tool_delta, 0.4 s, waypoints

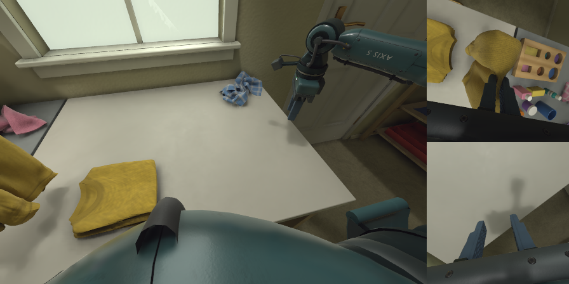R 250 326 418, 0 100 -1, 28 1 96, 40. L -416 204 149, -25 93 -28, -92 -32 -22, 8. Base. Head -14 49. Camera 1228, 0 75 66, 100 0 0

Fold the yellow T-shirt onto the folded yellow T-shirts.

L492490536487500497497 B500500500
